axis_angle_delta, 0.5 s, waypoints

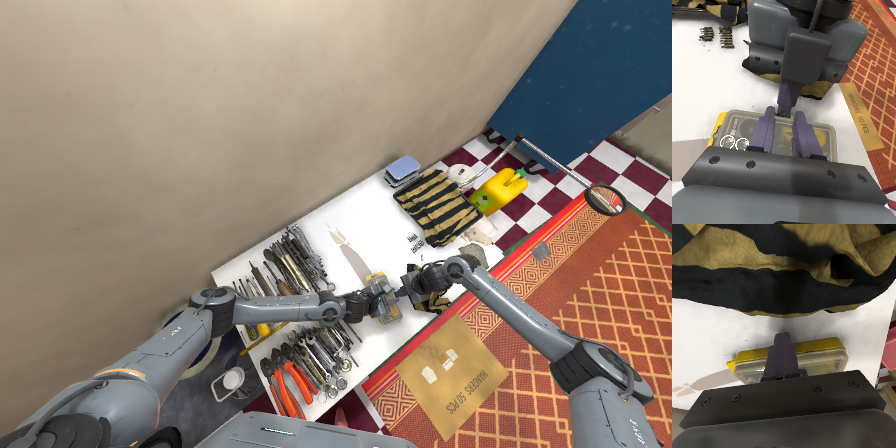R 362 -212 22, -13 28 -95, -90 -44 -1, 0. L 346 -178 54, 34 -69 -64, -90 -44 0, 27. Base. Camera 221 7 882, 41 6 -91, 14 -99 0

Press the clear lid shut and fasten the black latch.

right position: 0.6 -1.5 2.5; rotation: -0.78 0.59 0.23 0.4
left position: -0.4 0.4 -0.9; rotation: 0.98 0.19 0.00 1.1
